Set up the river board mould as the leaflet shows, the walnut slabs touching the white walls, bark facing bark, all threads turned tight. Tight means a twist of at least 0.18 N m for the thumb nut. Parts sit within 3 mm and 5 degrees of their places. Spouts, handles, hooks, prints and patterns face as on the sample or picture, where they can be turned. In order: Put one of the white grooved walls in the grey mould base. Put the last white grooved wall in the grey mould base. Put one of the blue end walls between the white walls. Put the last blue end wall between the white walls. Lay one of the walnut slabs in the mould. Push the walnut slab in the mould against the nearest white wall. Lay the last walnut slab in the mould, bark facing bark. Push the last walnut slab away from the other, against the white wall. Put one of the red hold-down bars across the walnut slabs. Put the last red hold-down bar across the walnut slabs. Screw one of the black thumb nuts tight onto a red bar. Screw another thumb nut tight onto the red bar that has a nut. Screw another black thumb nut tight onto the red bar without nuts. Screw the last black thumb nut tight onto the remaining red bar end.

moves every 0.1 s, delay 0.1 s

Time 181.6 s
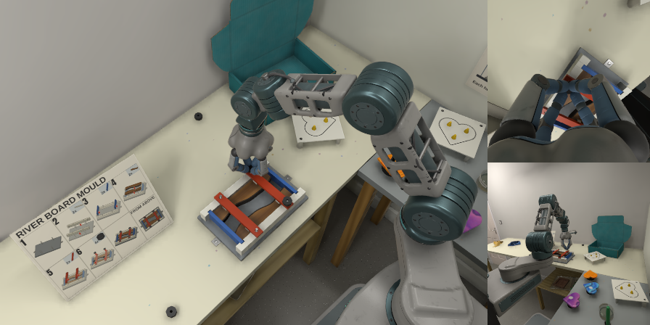C556 R507742409500600500555500417010t500488654i513500655m500517656r484500656e560640376

R499500498506500498500
R499500498507500498500
R500500498508500498500
R499500498508500498500
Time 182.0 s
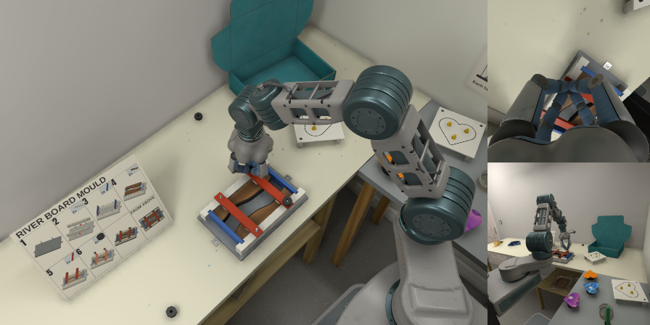C556 R507742409502599510555507417010t500488654i512500655m500517656r484500656e559639372

R499501498508500498500
R499501499507500498500
R500500499506500498500
R500500500
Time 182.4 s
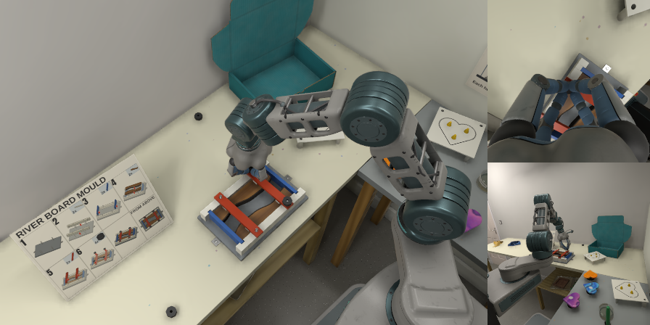C556 R507742409504598521556515418010t500488654i512500655m500517656r484500656e557638368

hold
R501501500
hold
hold
hold
